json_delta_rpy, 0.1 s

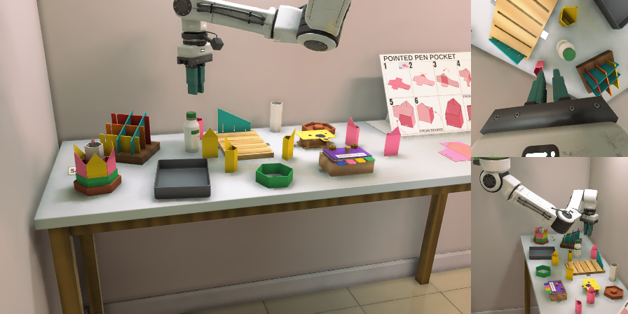R 834 -205 164, 0 0 -100, -10 99 0, 17. Base. Camera -3 646 443, 58 -72 -38, -77 -63 1

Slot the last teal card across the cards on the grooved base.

{"arm": {"position": {"x": -2.5, "y": -8.9, "z": 0.1}, "rotation": {"roll": 0.1, "pitch": -0.1, "yaw": 4.0}}}
